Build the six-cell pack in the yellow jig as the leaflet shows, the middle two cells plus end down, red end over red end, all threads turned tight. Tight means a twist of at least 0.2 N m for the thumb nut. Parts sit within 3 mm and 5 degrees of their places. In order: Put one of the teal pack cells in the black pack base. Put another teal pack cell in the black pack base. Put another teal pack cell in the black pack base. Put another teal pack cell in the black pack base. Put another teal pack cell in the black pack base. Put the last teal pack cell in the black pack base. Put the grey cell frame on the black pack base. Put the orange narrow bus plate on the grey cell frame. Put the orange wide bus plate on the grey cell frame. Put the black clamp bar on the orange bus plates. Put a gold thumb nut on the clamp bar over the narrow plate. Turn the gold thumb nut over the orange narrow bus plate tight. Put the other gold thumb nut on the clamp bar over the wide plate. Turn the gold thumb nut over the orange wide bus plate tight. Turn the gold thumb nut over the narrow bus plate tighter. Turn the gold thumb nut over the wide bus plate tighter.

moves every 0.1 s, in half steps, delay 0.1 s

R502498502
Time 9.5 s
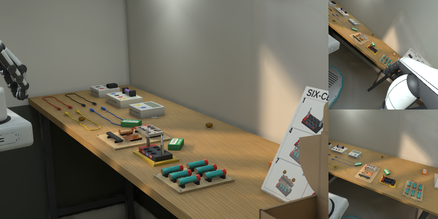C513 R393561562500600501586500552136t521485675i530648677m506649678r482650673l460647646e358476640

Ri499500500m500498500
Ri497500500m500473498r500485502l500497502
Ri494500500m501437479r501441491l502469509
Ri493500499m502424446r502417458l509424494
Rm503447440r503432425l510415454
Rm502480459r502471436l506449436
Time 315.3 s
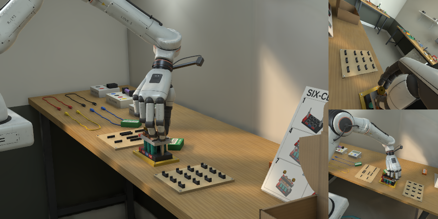C513 R495614657500600500462500407027t521542676i533590678m509590678r486557594l470556585e416494679

Rt500504500m500496500
Rt500504500i500496500m500499500
Rt500499500i500499500
Rt501508498i500497499m499495498r500500498l500500498
Rt502518494i499493497m499491496r500500496l501500496
Rt502520494i499492497m499490496r500500496
R498498498500506500500t502520494i498492498r500500496l501501496
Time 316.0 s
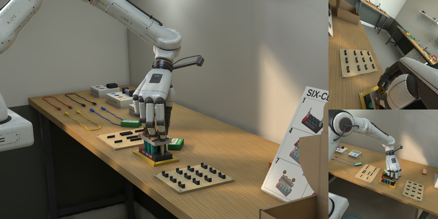C513 R495614657500600500462500407017t521547676i534585677m509586677r486557592l470556583e416495679

R498496498500536500500t502520493i498491497m500489496r500500496l501501496
R498496498500566498500t503522493i498490497r500500496
R498498498500578500500t504524491i498489496m500487494r500501496l500501497
R498498498502574500500t506527490i498488496m499485493r499501496l500501497
R496500499502554500500i498490496m499484493r499501496l500501497
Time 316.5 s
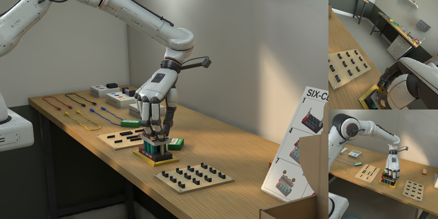C513 R495614657501600499435500424015t519549676i533584677m509587678r486557586l470557577e423502677

R496500501502532500500t509526491l500501497
R496498501502520500500r500502498
R496498501502514498500
R498498500500510498500t511527490r500502499l500501499
R498498500500508500500
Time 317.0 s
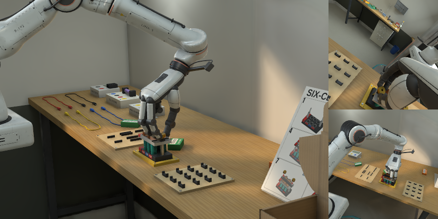C513 R495614657500600500411500455014t517549675i534584677m508585677r486559581l469559573e427508674

R498498500500506500500i497489496m500487494r499502499
R496498497500506500500t511526491
hold
hold
R498498500t512524492
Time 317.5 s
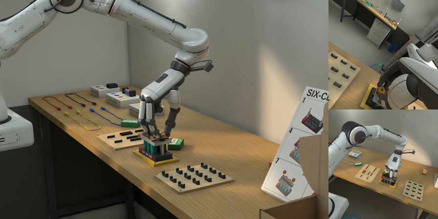C513 R495614657500600499409500459014t517549675i534584677m509585677r485561580l469560572e428509674

Rt506512497i499495499m499494498
Rt499500500i500501500m500500501
Rt500499500m500501500
Rt501499500i500502500m500502500
Rt501499500i500502500m500502499
Rt501499500i500502500m500502500
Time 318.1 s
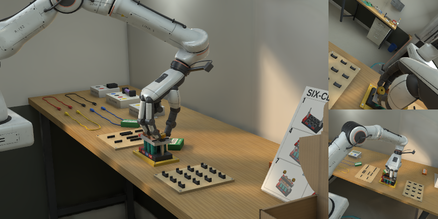C513 R495614657500600499408500460019t516546676i534586677m509587678r485561580l469560572e428509673

hold
Rt501500499i500499500
R498496500t502496500i500502500m500503500r500499502l500499502
R498494500t503496500i500503500m500504500r500500505l501497507
R498494500500472500500t503496501i500504501r501498505l500498505
R498496500500432500500t503499501m500500501r501498509l501498507
R497496504500406500500t502502500i499501500m500498500r500497509l501498507
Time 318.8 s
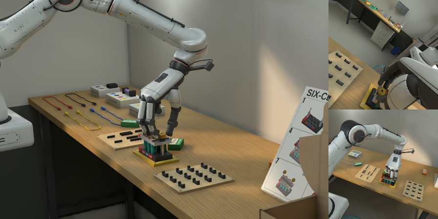C513 R495614657500600500415500447030t520541676i534591678m509592678r486559585l469557578e427507674

R495496503498398500500t502510498i499496499m500495498r499499504l501499503
R495498503498416498500t501504500i500498500m500498499r499499503l501500502
R497500504498448498500t501507499i500496500m500497499r500500498l501501498
R498502502498474500500t500512497i499495499m500495499r500500496l501501496
R498500502t499497500i500502500m500502501r500500502l500500502
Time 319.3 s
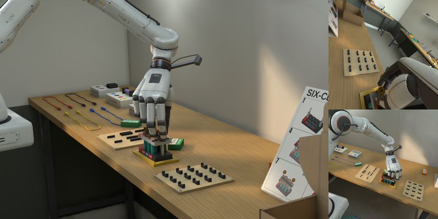C513 R495614657500600500470500405020t522546676i533588678m509588677r486557591l470556582e414493679

R496498499500498500500t499494501r500500503l500500503
Rt498493501i501504501m500504501r500500503
Rt499497501m500501501r500500501l501499501
Rt500501500
Rt500506500i500495500m500495500
Rt500506500m500494500
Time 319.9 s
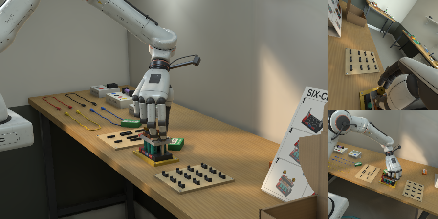C513 R495614657500600500472500404028t521541677i534591678m509591678r486557594l470555585e413492679

Rt500505500i500494500m500494500
Rt501503499i499499499m500498499
Rt501514496i499494498m500494497r500501497l500501497
Rt502524491i498490496m499489494r500500496l501500496
R500498500500524500500t502522492m499490495r500500496l501501496
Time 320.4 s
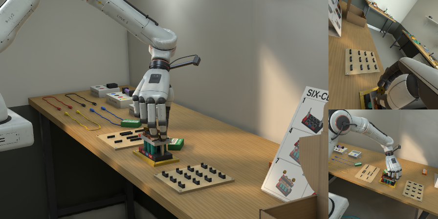C513 R495614657500600500472500404017t521547676i534585677m509585678r486557592l470556583e413492679

R498496498500562500500t502519494i498491497m500491496r500500496l501501496
R501498496500586500500t503522493i498490497m500488495r500500496l501501496
R499498496502594500500t506525492i498488497m499486494r500501496
R498498498502576500500t510529490i498488496m499484493r500501496l500501497
R496498499502548500500t511527491i498490496r500501496l500501497
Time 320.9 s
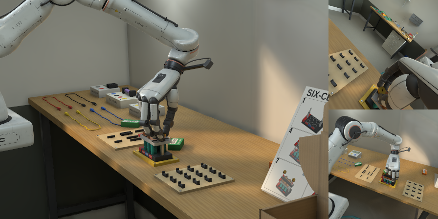C513 R495614657500600499421500439014t516549676i534582677m508586678r486557586l470557577e424503677

R496498501502528500500t510525492i498493497m500485493r499501496l500501497
R496498501502518498500t510523493i498494498m499486494l500501497
R498498500500512498500t510522493r499502498
R498498500500508500500t510521494m499488495r500502498l500501499
R498498498500506500500t510519494
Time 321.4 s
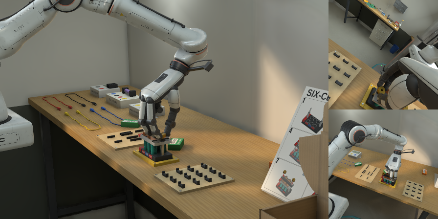C513 R495614657500600499410500456014t517549676i534583677m508585677r486559581l469559573e428508674

R498498498500506500500i498493497m500490496r500502499
Rt511518495m500491496
Rt511517495i498493498
Rt511518495
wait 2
Rt505508498i499496499m500496498
Rt500499500i500500499m500501500
Ri500501500
Rt501499500i500502500m500501500
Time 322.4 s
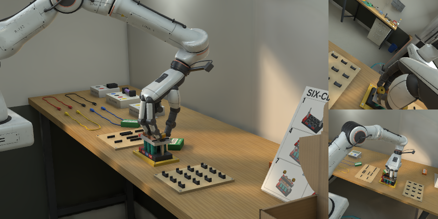C513 R495614657500600499409500459016t517547676i535584678m508586678r486561580l469559572e428509674

Rt501499500i500503500m500502500
Rt501497500i500504500m500503500
Rm500503500
hold
Rt501499500r500497504l501498503
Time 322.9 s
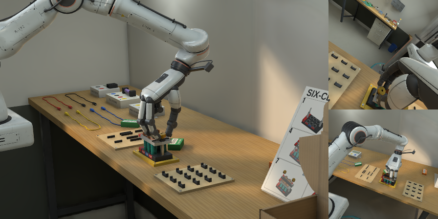C513 R495614657500600499409500459024t518544676i535589678m508590678r486561580l469559572e428509673

Rt502500500i499501500r500496505l501496505
Rt503500500r500498508l501498507
Rr500499505l500499505
Rr500500503
Rr500500503l500500502
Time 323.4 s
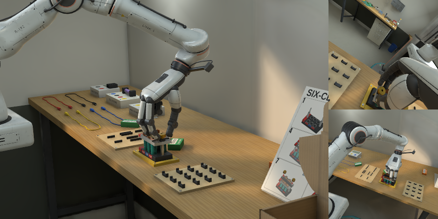C513 R495614657500600499409500459026t521543676i534590678m508590678r486558588l469556580e428509673

Rr500500503l501500502
R496484499r500500503l501500502
R496466499t500498500i500501500m501501500r500500503l501500503
R498448502504498499500t500497500i500503500m501503500
R498440502508494502500r500500502
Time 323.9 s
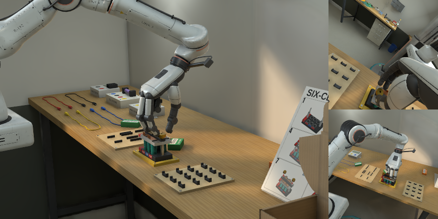C513 R495610657500600500409500459028t521542676i534591678m509591678r486557593l470556584e427507673

R496452499514488503500
R496478499522480505500
R496496499525474505500
R498500500526472503500
R496500499526474501500
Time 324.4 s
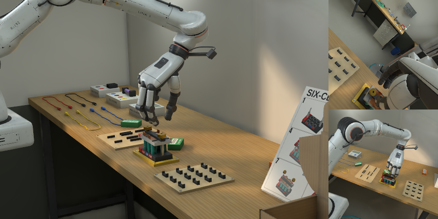C513 R494602658496599515415505447032t521540676i534593678m509593678r486557594l470556585e424503671

R496502501526474501500
R498502502527472499500
R498502502527472499500
R496500501525474499500
R496502501525474497500
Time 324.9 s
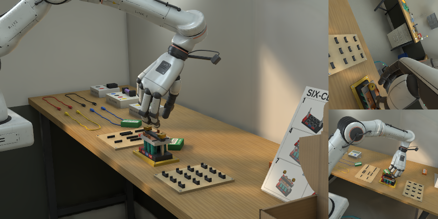C513 R494603659487591540433522429032t521540676i534593678m509593678r486557594l470556585e423502668

R496502499525472497500
R498502502525472497500
R499502504526474495500
R498502502526474495500
R496500501524472493500
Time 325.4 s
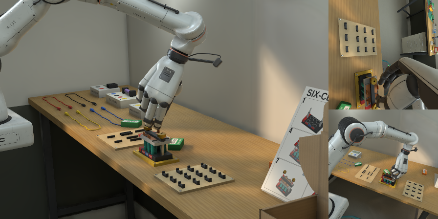C513 R493604661478581555451539422032t521540676i534593678m509593678r486557594l470556585e422501664

R497502504524472493500
R497502505524474493500
R497504504524474491500
R497502505522472490500
R497502505523472488500
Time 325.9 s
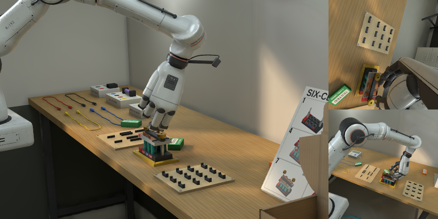C513 R492604662465567566478562425032t521540676i534593678m509593678r486557594l470556585e422501661

R497502505523474488500
R497500505521474488500
R497500505521474486500
R496502507521474486500
R497502505521474486500
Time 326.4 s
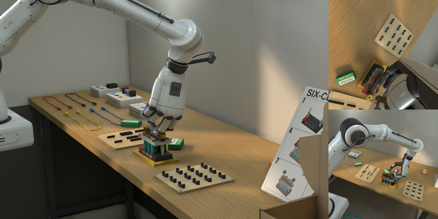C513 R491605664454556568504578438032t521540676i534593678m509593678r486557594l470556585e421501659

R496502507520474484500
R496500507520474482500
R496502511518472481500
R496504511518472481500
R496504511518474481500m500506501
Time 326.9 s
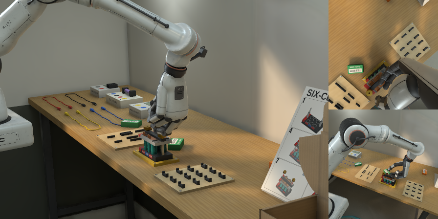C513 R491605665445552565527585455030t521540676i534593678m509589677r486557594l470556585e420500657

R496504511519474479500m500508502
R496506511519474479500m501509503
R495506513519474479500m501511504
R493506515517474479500m502513504
R493506515515472477500m502514504
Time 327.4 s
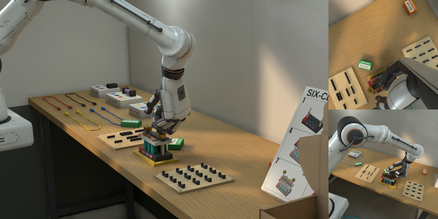C513 R490605667439554558554582481028t521540676i534593678m508587676r486557594l470556585e418498656

R493506513515474477500m501513504
R494500511513474476500m500501500
R492496511512476474500m500496499
R491498512512476474500m500496499
R492498511510476473500m499496499
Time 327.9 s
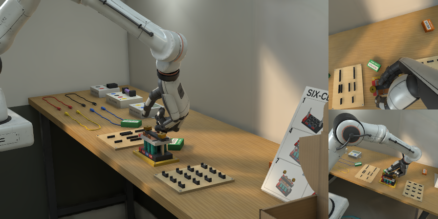C513 R488606670439562549573568506033t521540676i534593678m509596679r486557594l470556585e415495656

R492496511506476473500
R491498512504476470500
R491498512504476470500
R490498510502478470500
R490496510500478471500
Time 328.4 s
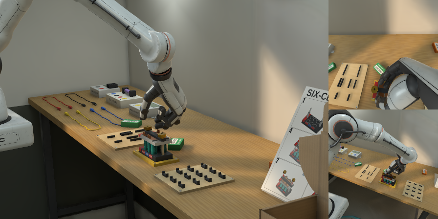C513 R487607673447576538585545528032t521540676i534593678m509593678r486557594l470556585e410490657

R488496510498478471500
R489498512498478469500
R489498512496480469500
R487498512494480470500
R487498512492480472500
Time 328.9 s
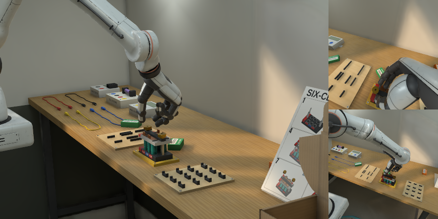C513 R486607675464589526586522545032t521540676i534593678m509593678r486557594l470556585e402484659

R489498514490480471500
R489498514488480471500
R487498514486480470500
R487500514485480472500
R487500512485482476500
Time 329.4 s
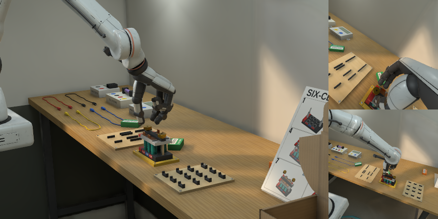C513 R484608677486599510580505560032t521540676i534593678m509593678r486557594l470556585e392479663

R490500510486486481500
R492500507491490486500
R495500505494494491500
hold
hold
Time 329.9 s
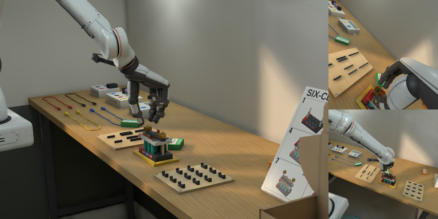C513 R483608679500600500573500568032t521540676i534593678m509593678r486557594l470556585e386476666

R500500500t500499500i500501500m500499500
R497508504t501501500i499500500
R497516505t501507499i499497500m500496499r500500497l500500498
R497518504t500503500i500497500m500498500r500499500l500499500
R498518502t501508498i500496499m500495498r500500499l500500499
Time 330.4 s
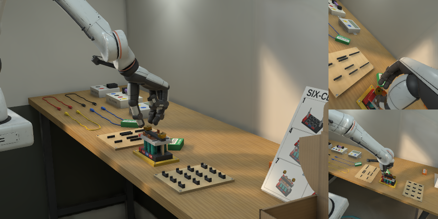C513 R483611680500600500574500568026t522543676i533592678m509591678r486557592l470556583e387476666

R498516502t500498501i501499500m501500500r500500501l500500501
R498514502t500504499i500498499m500497499r500501499l501500500
R498508500t501512497i499494499m500495498r500500496l501501497
Rt500498501i500501501m500502501r500500501l500500501
Rt499495502l500500502
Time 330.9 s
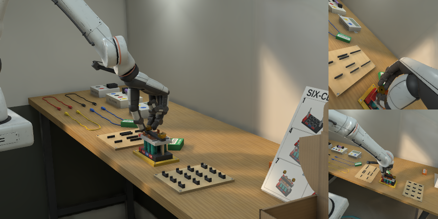C513 R483614680500600500574500568018t522548675i533588677m509587676r486557591l470556582e389477666

Rt499494502m500504502
Rt501509498i500495499m500495499r500500499l501500499
Rt502523493i499489497m499489496r500500496l501500496
Rt503531489i498485495m499485494r500500496
Rt502521493i498489497m500491497r500500496l501501496
